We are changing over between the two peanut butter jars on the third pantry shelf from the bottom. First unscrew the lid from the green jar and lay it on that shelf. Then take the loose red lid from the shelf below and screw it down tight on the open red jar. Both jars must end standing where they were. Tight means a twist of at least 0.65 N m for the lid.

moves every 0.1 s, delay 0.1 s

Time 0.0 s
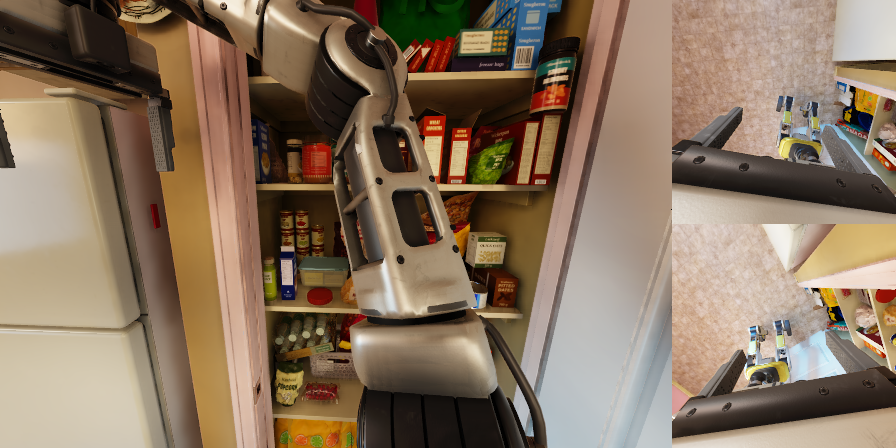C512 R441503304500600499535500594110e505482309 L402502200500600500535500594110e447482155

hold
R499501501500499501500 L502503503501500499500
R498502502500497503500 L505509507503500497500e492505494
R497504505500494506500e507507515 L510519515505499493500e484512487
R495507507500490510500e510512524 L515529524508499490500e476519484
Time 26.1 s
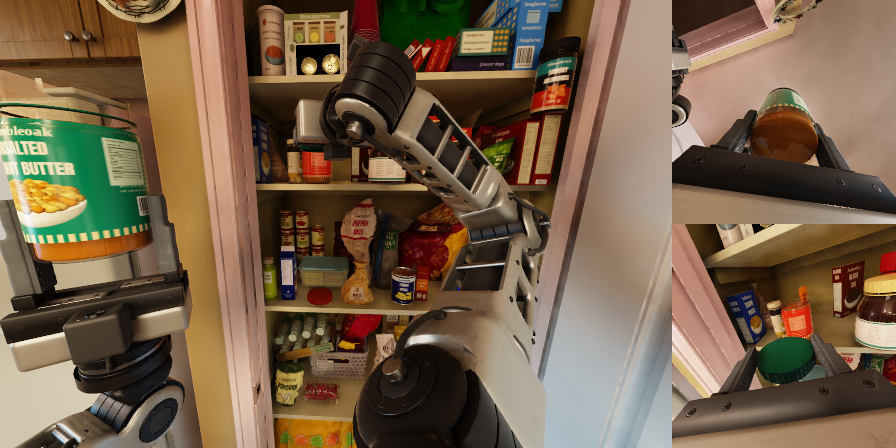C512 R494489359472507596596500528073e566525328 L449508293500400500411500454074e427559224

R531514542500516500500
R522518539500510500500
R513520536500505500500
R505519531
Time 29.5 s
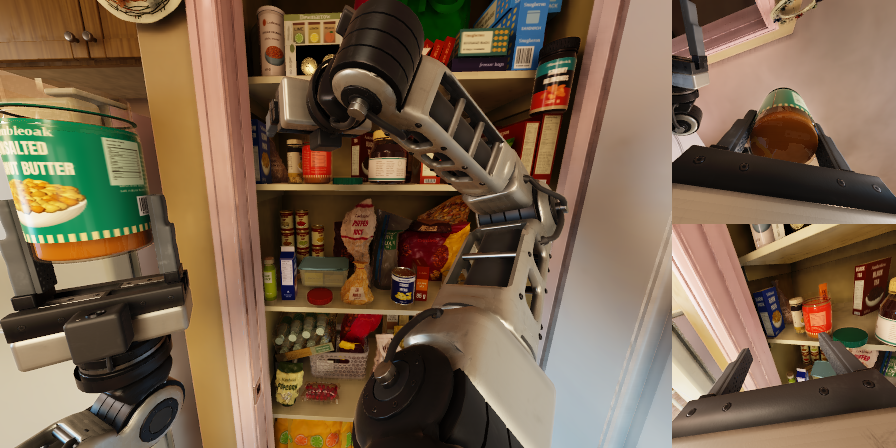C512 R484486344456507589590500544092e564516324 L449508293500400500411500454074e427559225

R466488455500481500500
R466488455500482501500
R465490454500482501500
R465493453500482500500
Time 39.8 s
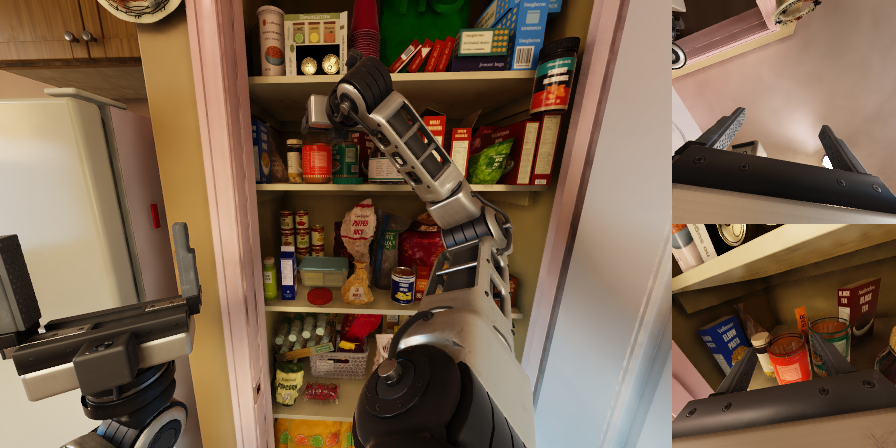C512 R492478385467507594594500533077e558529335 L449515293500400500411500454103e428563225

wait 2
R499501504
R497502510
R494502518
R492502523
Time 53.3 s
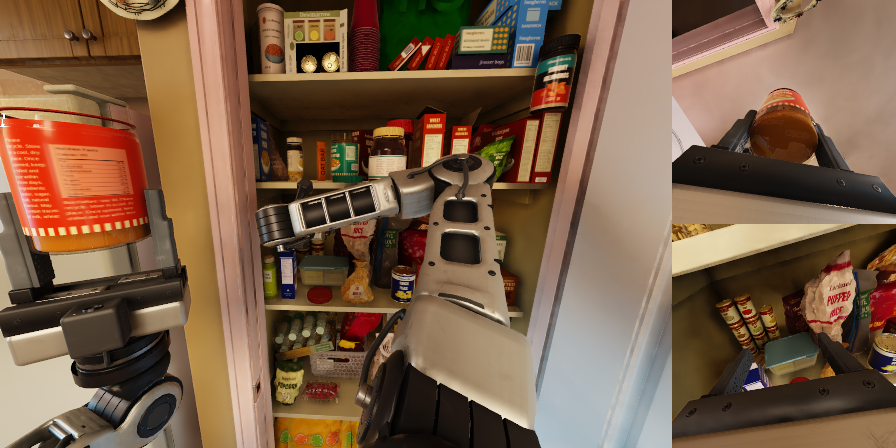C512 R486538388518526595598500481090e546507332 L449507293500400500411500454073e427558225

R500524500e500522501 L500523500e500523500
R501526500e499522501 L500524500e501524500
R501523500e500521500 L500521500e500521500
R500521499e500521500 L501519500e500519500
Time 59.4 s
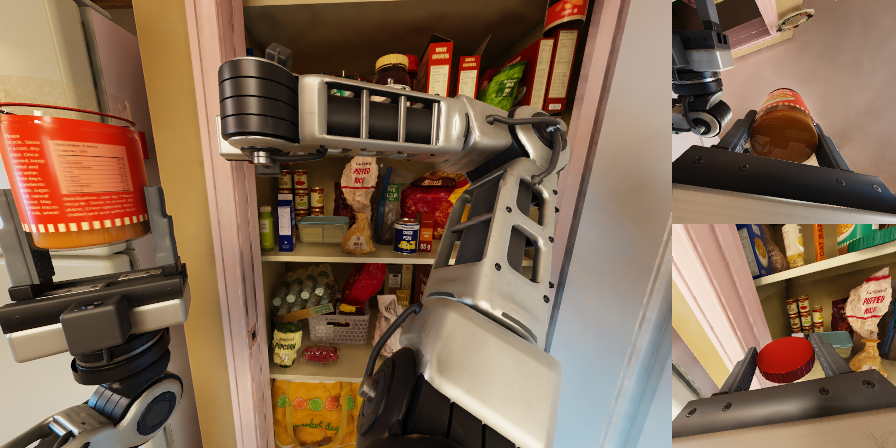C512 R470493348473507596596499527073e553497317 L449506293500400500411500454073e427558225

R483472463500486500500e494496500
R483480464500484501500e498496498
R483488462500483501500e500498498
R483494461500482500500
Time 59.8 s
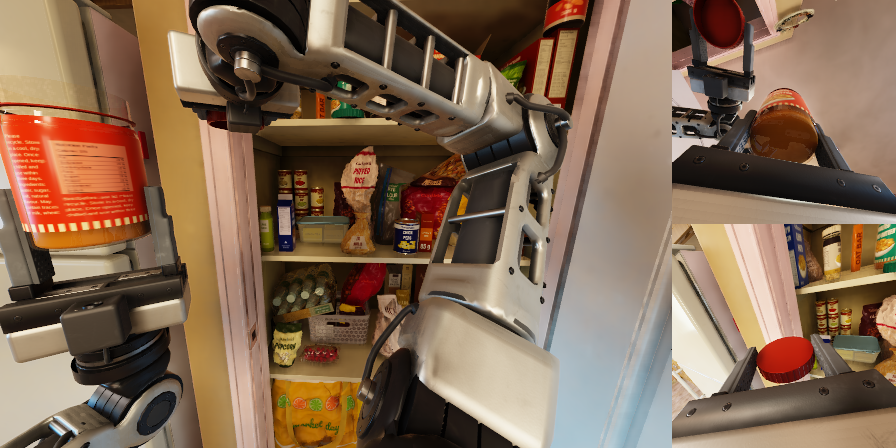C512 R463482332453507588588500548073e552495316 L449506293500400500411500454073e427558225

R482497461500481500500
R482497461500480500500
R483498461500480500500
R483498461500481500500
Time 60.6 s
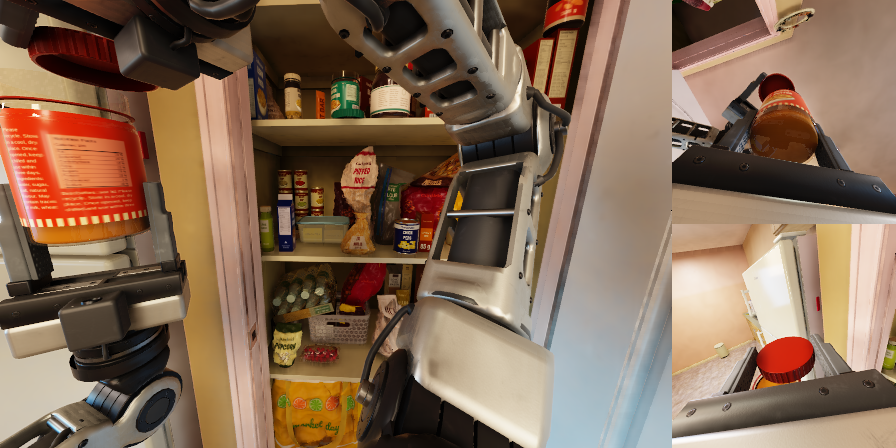C512 R448479298413507550550500587073e550494316 L449505293500400500411500454073e427558225

R496499489 L500491500
L500495500
L500497500
hold
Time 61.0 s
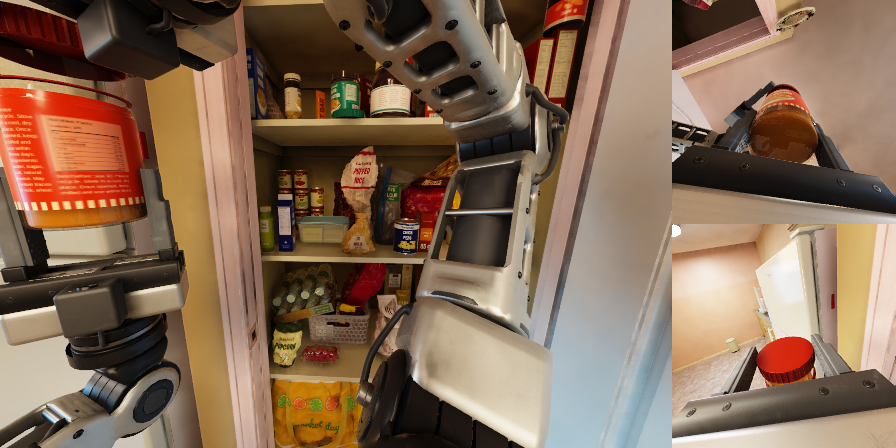C512 R447479294411507544544500590073e549493316 L448502293500400500411500454073e427557225

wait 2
R500500499 L500494499
R499500499 L501492499
R498499500 L500493500
R497499501 L500495500
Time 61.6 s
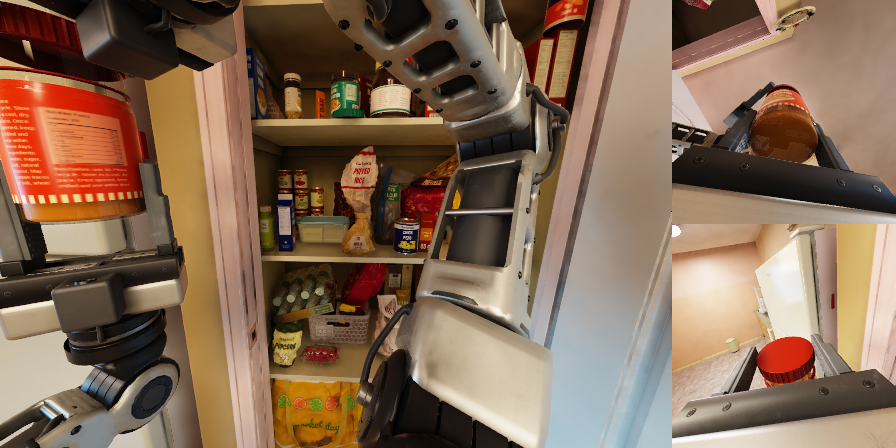C512 R447479294411507544544500590073e549493315 L449501293500400500411500454073e427556225

R499500498500499500500
R501501495
R504501497
R506501500
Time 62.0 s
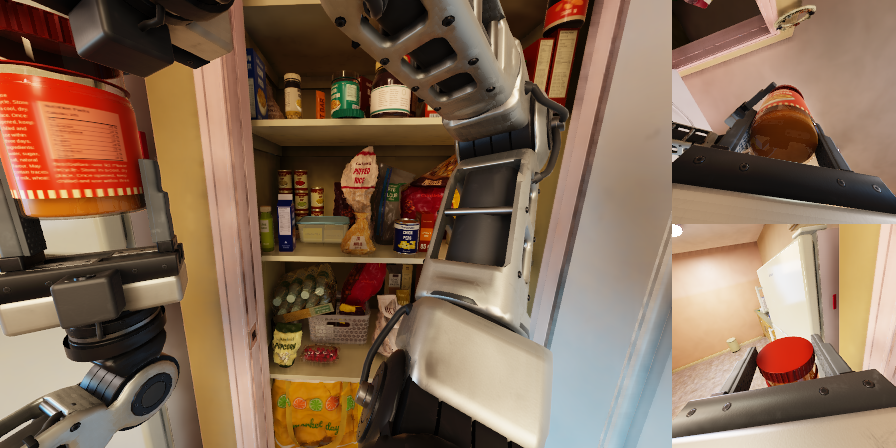C512 R446479294410507543544500590073e549493315 L449500293500400500411500454073e427556225

R504501504
R500501505e497503506
R496500503
R495499500 L499497499
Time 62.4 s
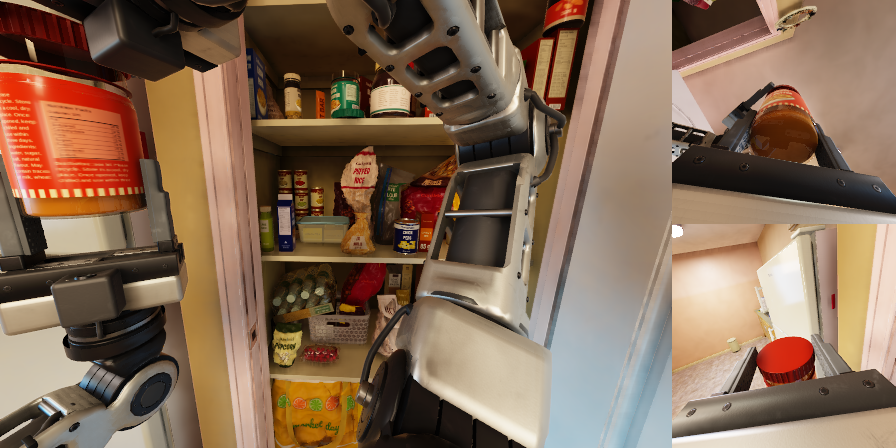C512 R447479295410507543543500590073e549494317 L449500293500400500411499454073e427556224

R498499498 L501496499
R502500498 L501495499
R503500499
hold
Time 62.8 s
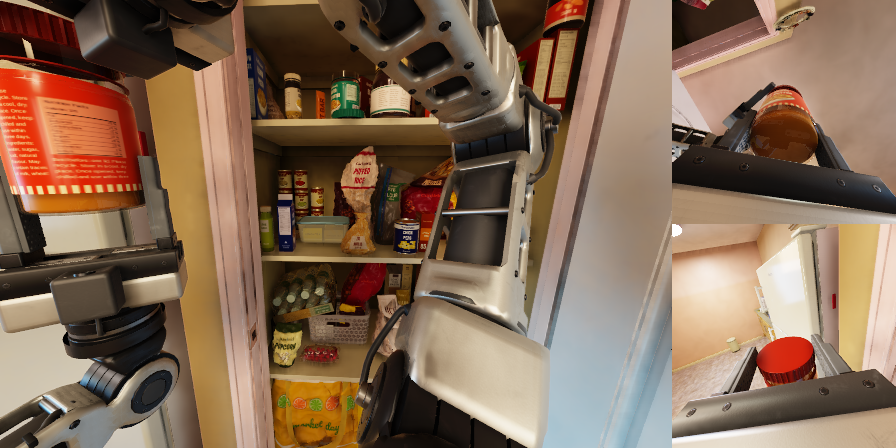C512 R446479294410507544544500590073e548493316 L448499293500400500411500454073e427555225

hold
L500496500
L501494500
L501493500
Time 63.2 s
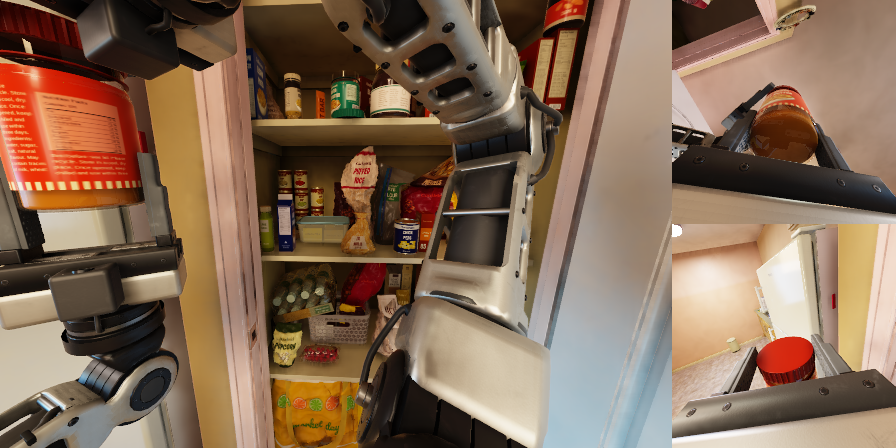C512 R447479294410507543544500590073e548494316 L448499293500400500411500454073e427555225

L501493500500499500500
L500495499500491500500
L500496499500481500500e499498499
L500497500500470500500e500496501
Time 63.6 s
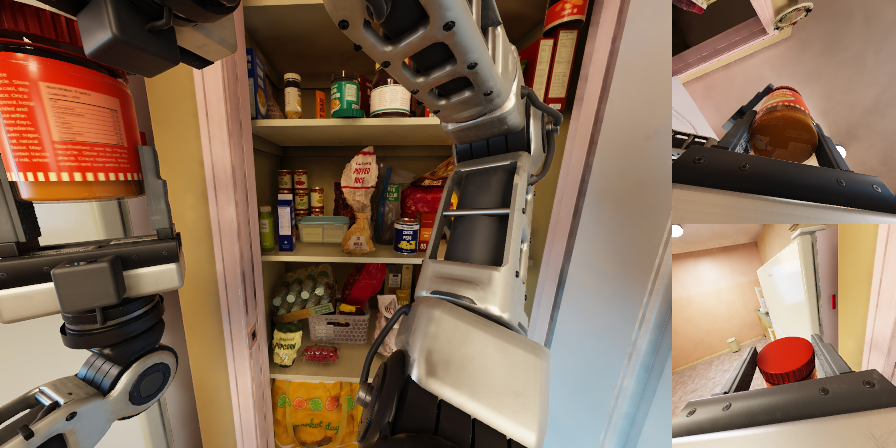C512 R447479294410507543543500590073e548494316 L449497293500400500416500446073e427555225

L500497500500460500500
L500497500500452500500
L500497499500447500500e500502500
L500497500500445500500
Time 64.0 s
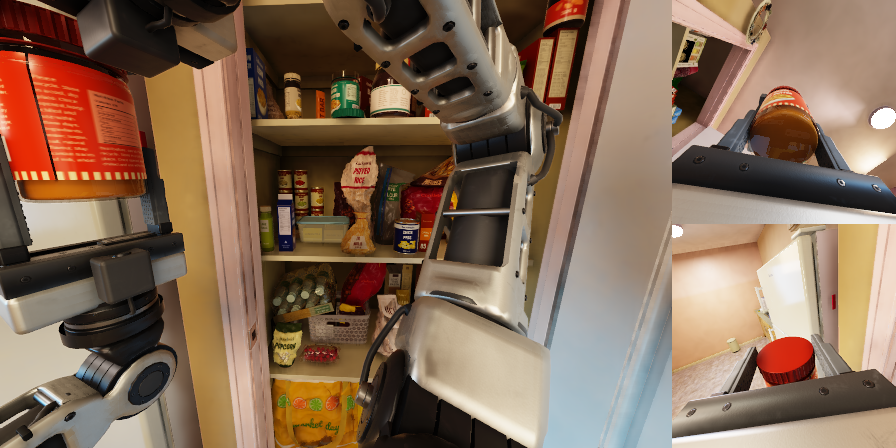C512 R447479294410507543543500590073e548494316 L448497293500400500464500407073e427555225

L501497500500445500500e501499502
R500502500 L501497500500445500500
L501497500500444500500
L500497500500444500500e500502499
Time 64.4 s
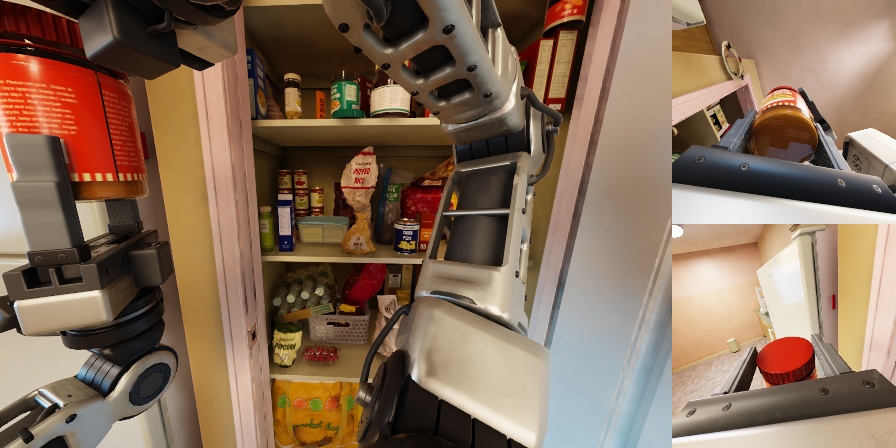C512 R447479294410507543544500590073e548494317 L449498293500400500544500410073e427556225

L500497500500445500500
L500497500500445500500e500502499
L500497500500444500500
L500497500500444500500e501502501
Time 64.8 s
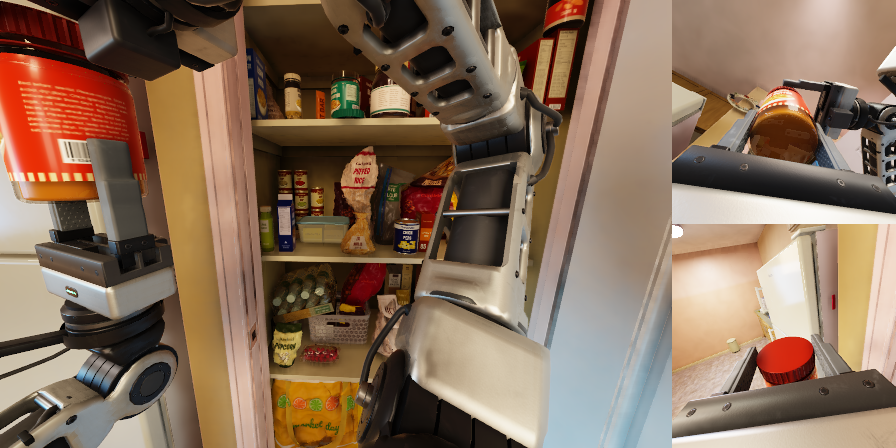C512 R447479294410507543544500590073e548494317 L448497293500400500596500472073e427558225

R500502499 L500497500500445500500
L500497500500445500500e501502501
L500497500500444500500
L501497500500444500500e501503500
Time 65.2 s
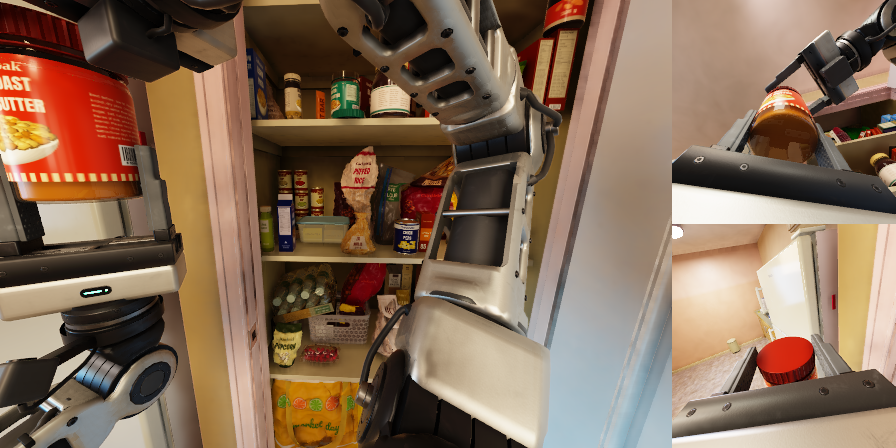C512 R447479294410506544544500590073e548494317 L448497293500400499585500552073e428560225

L500497500500444500500
L500497500500445500500e501504500
L500497500500446500500
L500497500500453499500e502505500
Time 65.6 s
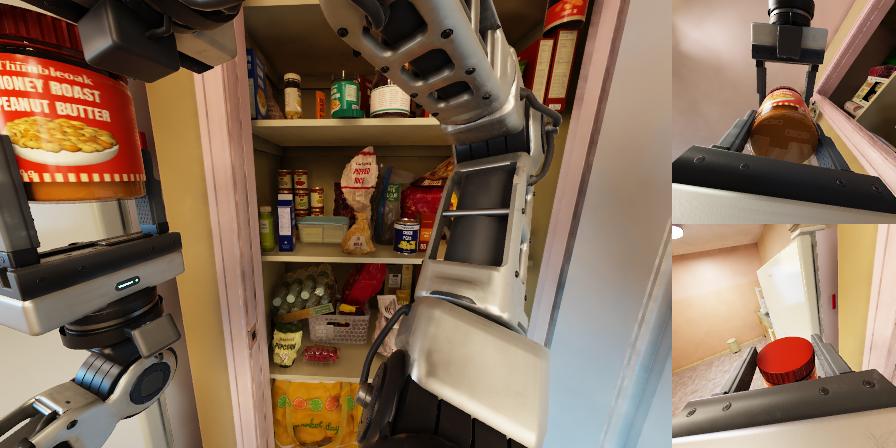C512 R447479294410507543544500590073e548494317 L449497293501400500519500598073e429563225

L500497500500462499500
L500497500500470500500
L500497500499476500500
L500497500499482500500e499499500
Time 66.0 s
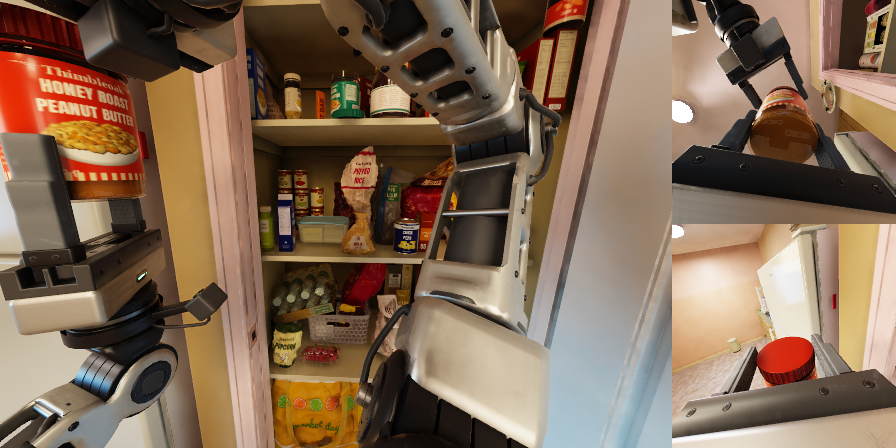C512 R446479294410507543543500590073e548494317 L449497293501400500467499594073e430565225

L500497500500486500500
L500497500500489500500
L500497500500491500500
L500497501499492500500
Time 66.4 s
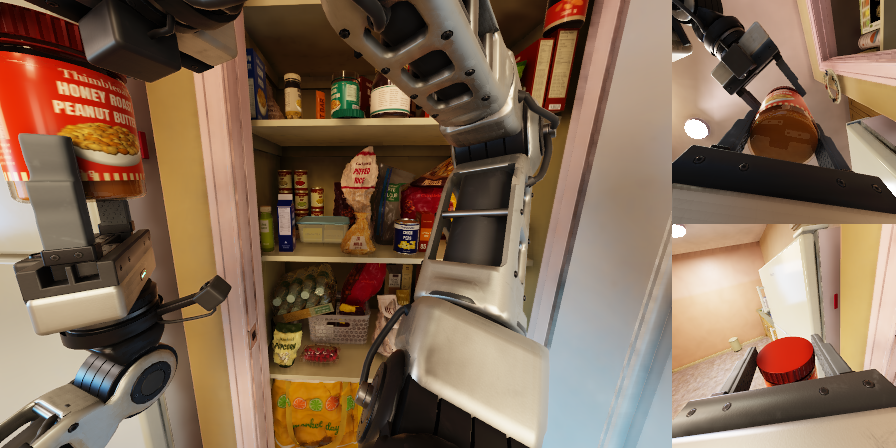C512 R446479294409507541542500591073e548494317 L449497293500400499451499587073e430566225

R501502501 L500497501499491500500
L500497500500491500500
L500497500500493500500
L500497500500494500500
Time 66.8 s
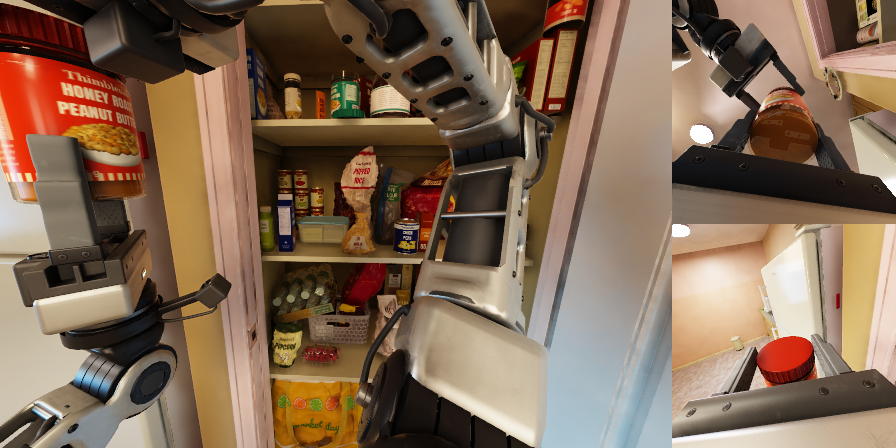C512 R447479294409507540540500592073e549495318 L449497293501400500446499584073e430566225

L500497500500494499500
L500497500500494499500
L500497500500494500500
L499497500500494500500
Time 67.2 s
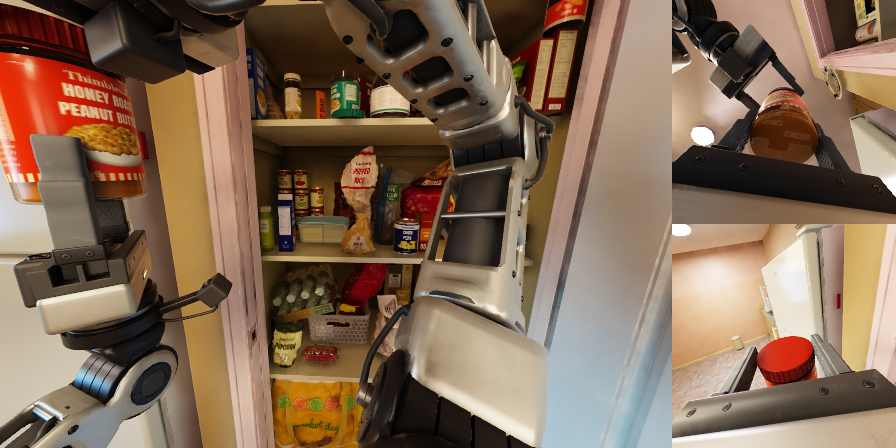C512 R446480294408507540540499592072e548495318 L449498293500400500444500583073e430566225

hold
L500497500
hold
L500497500500495500530
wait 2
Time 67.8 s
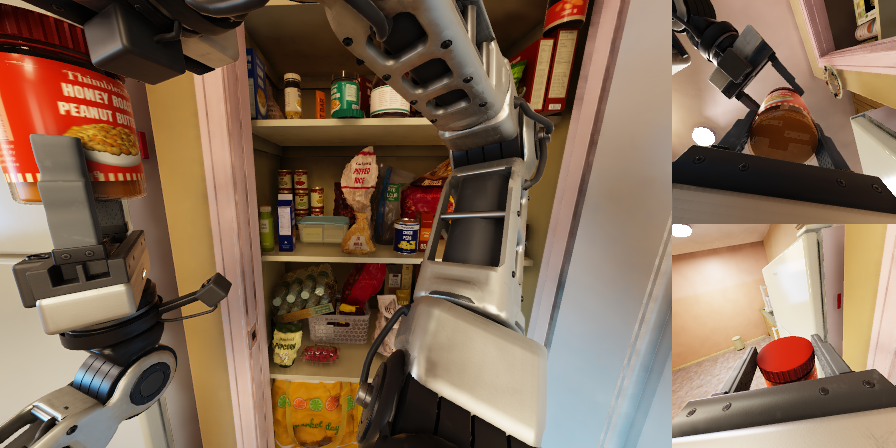C512 R446480294408507539540500592072e549495319 L449497293500400500443500582075e430566225

hold
hold
hold
hold
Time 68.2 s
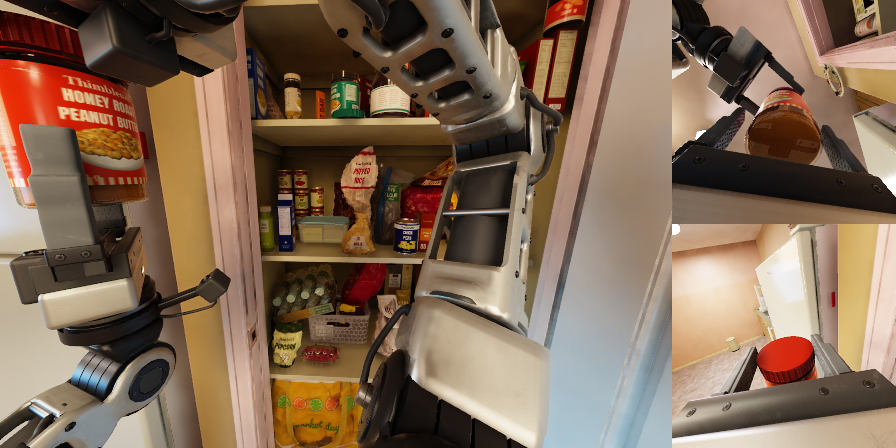C512 R447480294410508544544500590072e548494316 L448497293501400500440500580103e430566225

hold
hold
L500501500
L500502500
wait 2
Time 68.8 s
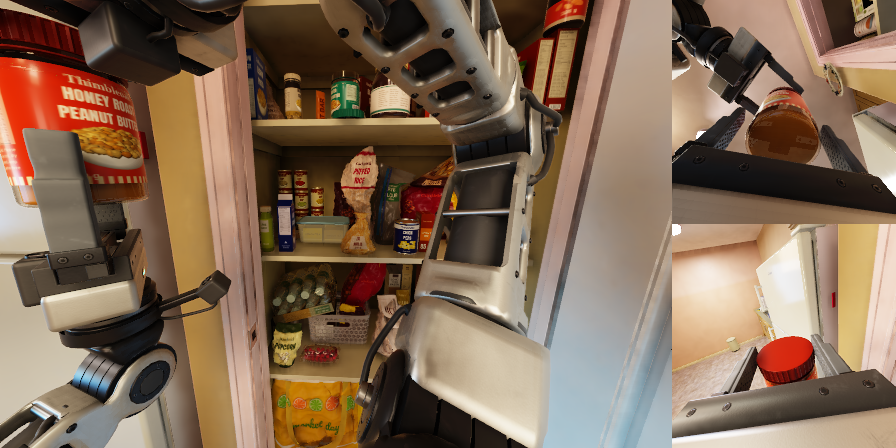C512 R447480294410508543544500590072e548494317 L449497293501400500440500580103e430566225

hold
L500506500
R500498500 L500515500
R502496503500501501500 L500526500e501510497
R505492509500503500500 L501534500e502512497
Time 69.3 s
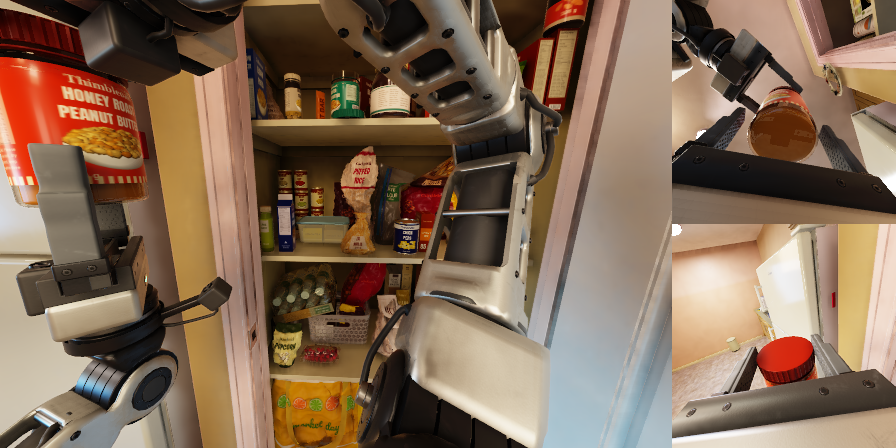C512 R447480294410508543544500590072e548494317 L448500293500400500440500580103e430568225

R511484520501506500500 L500531500
R516477530501509501500 L500521499
R520471537500512501500 L500511499
R521469540500513501500
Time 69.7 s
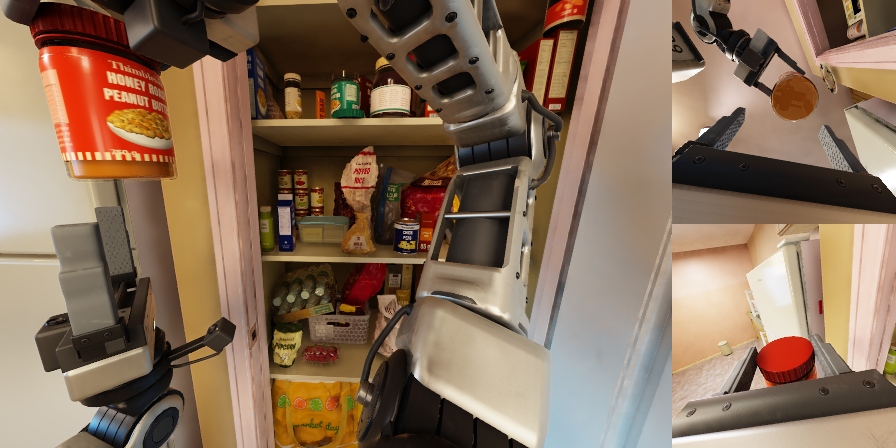C512 R451474302414508551551500586072e550495317 L448513293500400500440500580103e431573223

R521469542500513501500 L501500500
R522470542501513501500
R523472543501513500500e500501501
R524473543500513500500e499500501
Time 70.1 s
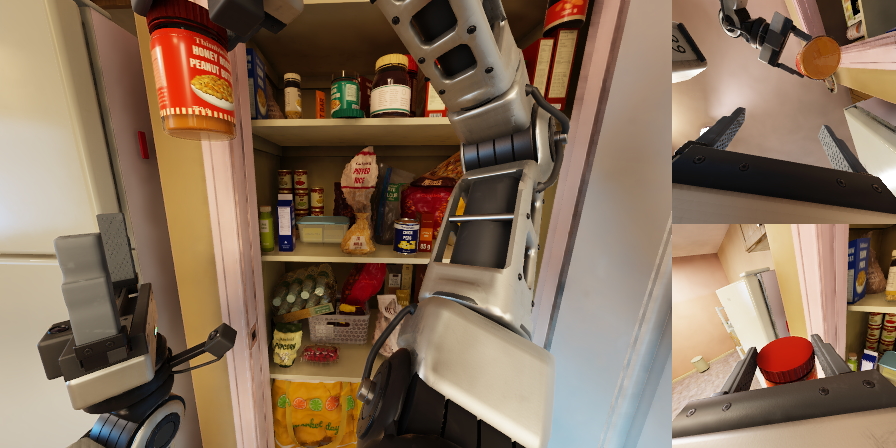C512 R460462321425508566566500575072e552496317 L449514293501400500440500580103e432574223

R523475544500514501500e499499500
R524475543501514501500
R524475543501514500500
R524475543501514500500
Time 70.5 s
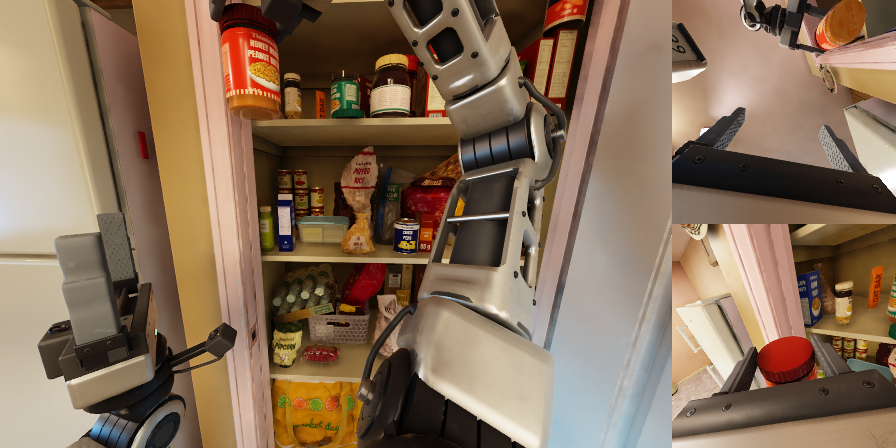C512 R470451340440508580580500560072e551496317 L449514293501400500440500580103e432574223

R523476543501514501500
R523476543501513501500
R522477542501512500500
R520480542501511500500e486493501
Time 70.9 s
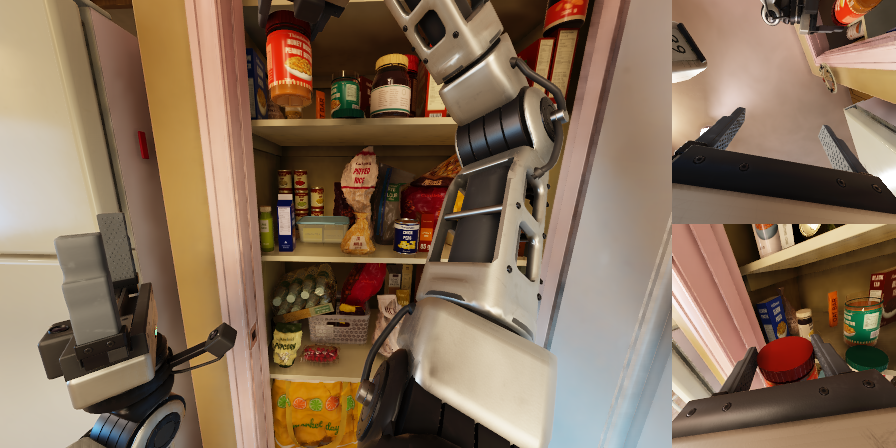C512 R480441360458508590591500542072e549493315 L449514293501400500440500580103e432574223

R513486541501509501500
R507492541501506501500
R503496540501504500500
R501499539
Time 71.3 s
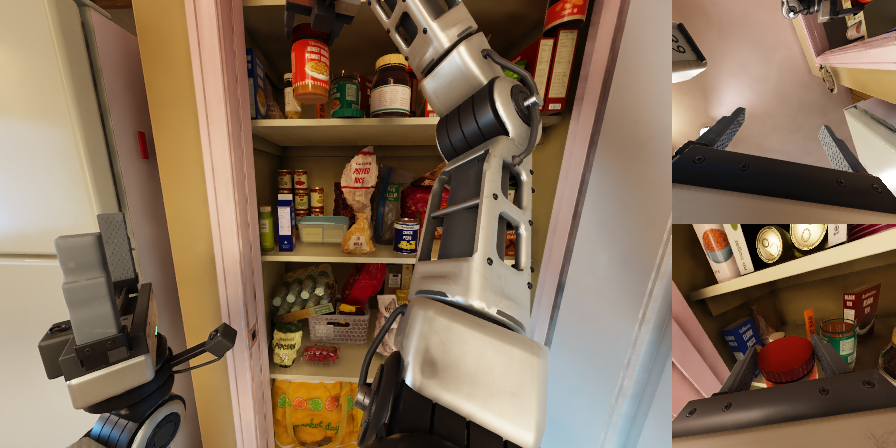C512 R487436378470508595596500530072e543491316 L449514293501400500440500580103e432574223

R500501535501502500500
R501504530
R501507519
R501510511
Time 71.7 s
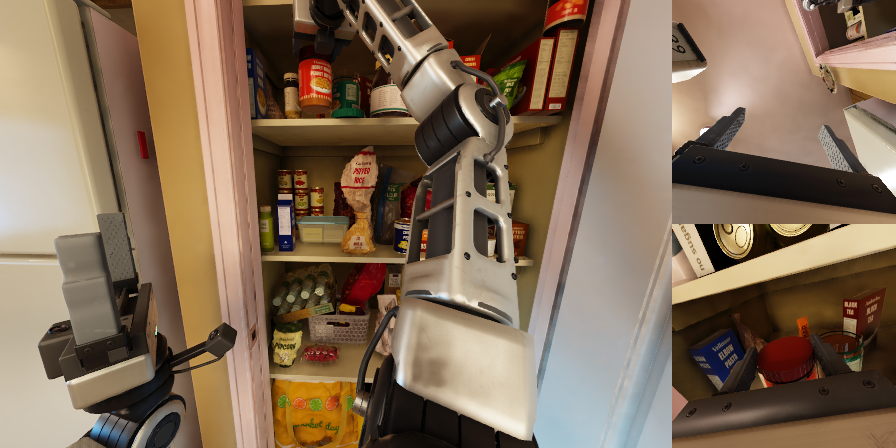C512 R487437394474507596596500527072e538491319 L449514293501400500440500580103e432574223

R501510504
R500508500e505508507
R500505499
hold
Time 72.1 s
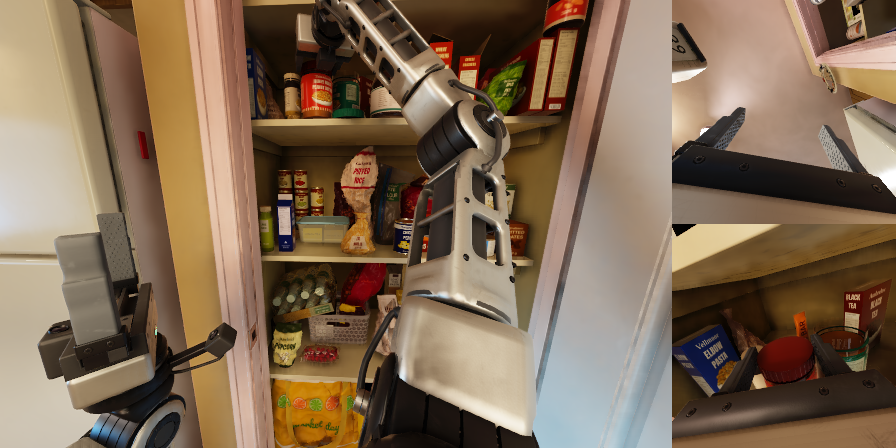C512 R488442397474507596596500527072e541495323 L449514293501400500440500580103e431574223

R500500499
R500501500499500500510
R500501500499500500508
hold
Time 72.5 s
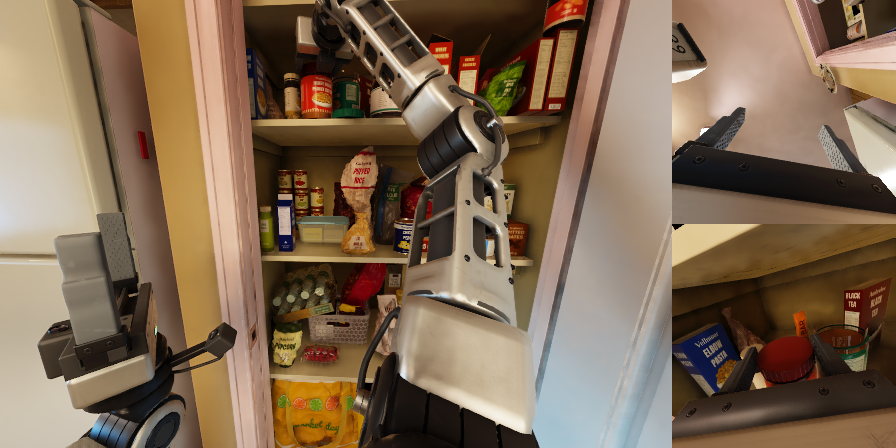C512 R488442397473507596596500527077e541495323 L449514293501400500440500580103e431574223

hold
hold
hold
R501499496
R502497491
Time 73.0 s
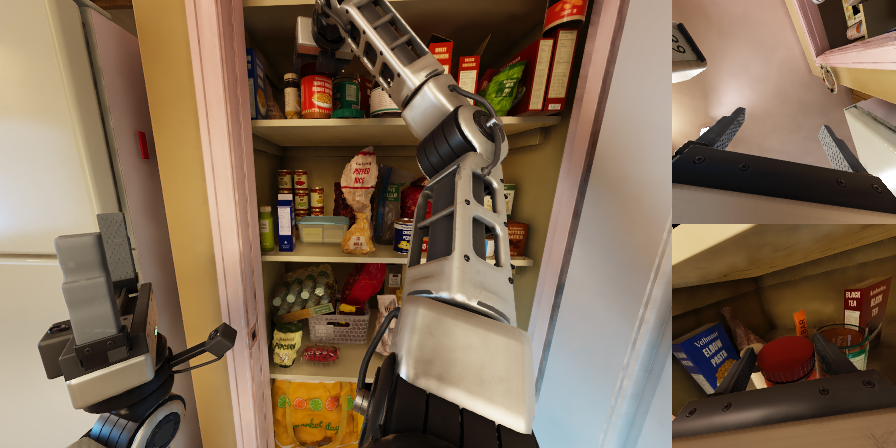C512 R488442397473507596596500527080e541495323 L449514293501400500440500580103e431574223

R505494480
R508494470
R512495460
R513498453500500500530
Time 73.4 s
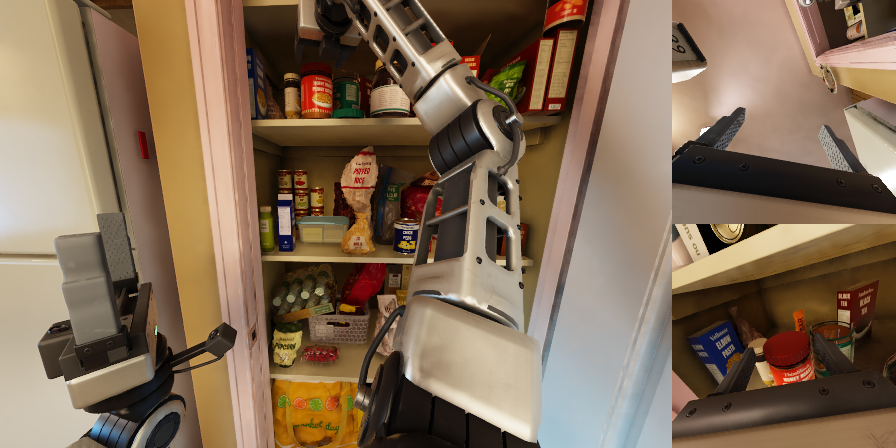C512 R491440387473507596596500527080e544495321 L449514293501400500440500580103e432574223

R513501450e518502489
R513503453e516502490
R511503462
R508502473
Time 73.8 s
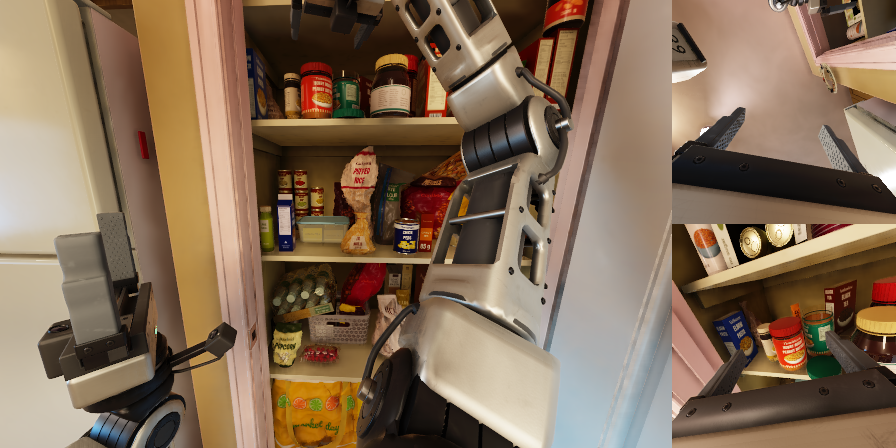C512 R496440367474507596596500527110e552495316 L449513293501400500440500580103e431574223

R503502486
hold
R500500500
hold
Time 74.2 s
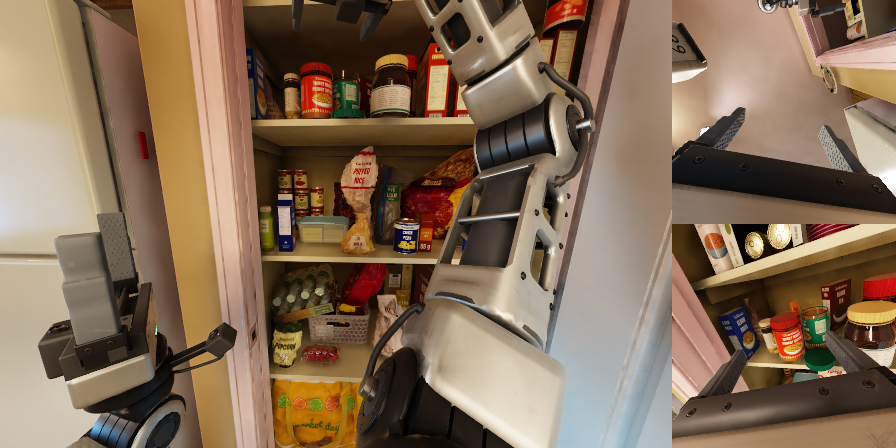C512 R498441361473507596596500527110e555495313 L449514293501400500440500580103e432574223

hold
hold
hold
hold
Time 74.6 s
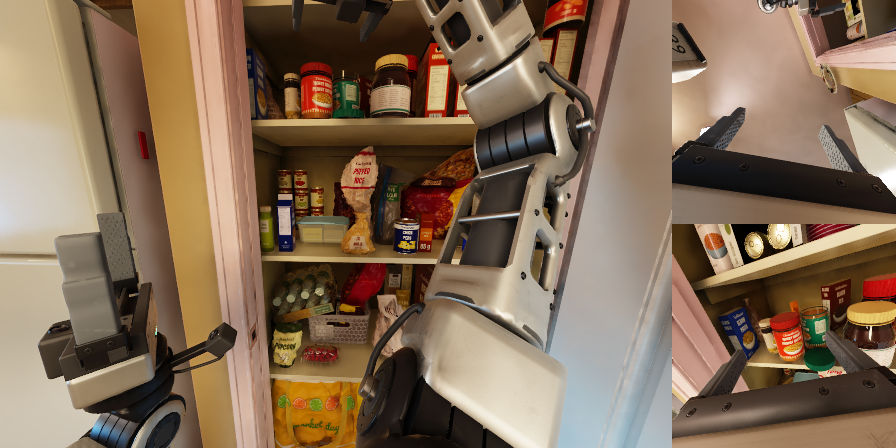C512 R498441361473507596596500527110e555495313 L449514293501400500440500580103e431574223

hold
hold
hold
hold
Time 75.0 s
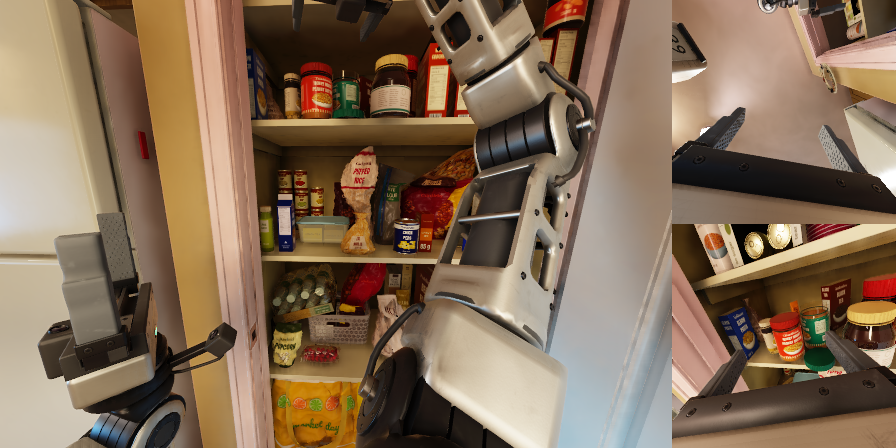C512 R498441361473507596596500527110e555495313 L449514293501400500440500580103e431574223

done
